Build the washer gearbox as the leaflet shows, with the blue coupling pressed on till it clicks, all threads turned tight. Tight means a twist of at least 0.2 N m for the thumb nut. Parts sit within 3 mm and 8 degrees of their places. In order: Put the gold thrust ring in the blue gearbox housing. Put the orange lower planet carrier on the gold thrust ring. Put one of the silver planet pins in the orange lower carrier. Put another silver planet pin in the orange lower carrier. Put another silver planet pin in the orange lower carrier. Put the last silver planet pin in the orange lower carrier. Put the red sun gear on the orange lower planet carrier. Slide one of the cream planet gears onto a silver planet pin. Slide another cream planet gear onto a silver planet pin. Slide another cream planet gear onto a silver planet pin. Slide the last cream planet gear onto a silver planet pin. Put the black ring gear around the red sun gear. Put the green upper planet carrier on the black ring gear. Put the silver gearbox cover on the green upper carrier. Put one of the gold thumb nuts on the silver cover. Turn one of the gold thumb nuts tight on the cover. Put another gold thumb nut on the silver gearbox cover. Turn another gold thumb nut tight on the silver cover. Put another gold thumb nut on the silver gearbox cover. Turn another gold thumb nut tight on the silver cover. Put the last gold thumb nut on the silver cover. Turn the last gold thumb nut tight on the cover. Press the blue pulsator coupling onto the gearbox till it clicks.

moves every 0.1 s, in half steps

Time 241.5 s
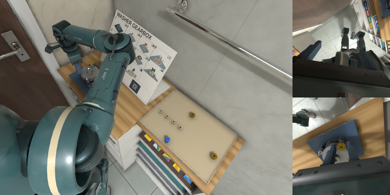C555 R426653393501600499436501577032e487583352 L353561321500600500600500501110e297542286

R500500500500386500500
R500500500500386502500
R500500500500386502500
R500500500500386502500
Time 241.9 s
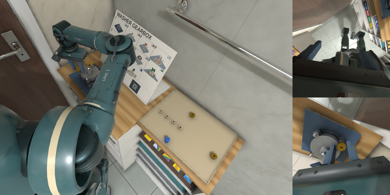C555 R426653393501600500400501505032e487585352 L353561321500600500600500501110e297542286

R500500500500386500500
R500500500500384500500
R500500500498384500500
R500500500498386502500
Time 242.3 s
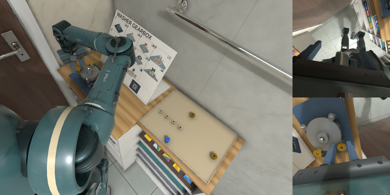C555 R426653393501600499430500429032e487586352 L353561321499600500600501501110e297541286

R500500500500388502500e502500500
R500500500500388502500
R500500500500386500500
R500500500500386500500
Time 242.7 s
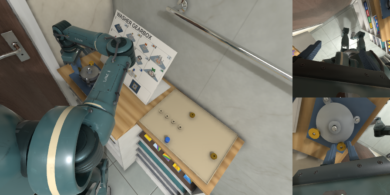C555 R426653393501600499495499400032e487587352 L353561321499600500600501501110e297541286

R500500500500384502500
R500500500498386502500
R500500500498386500500
R500500500500386500500
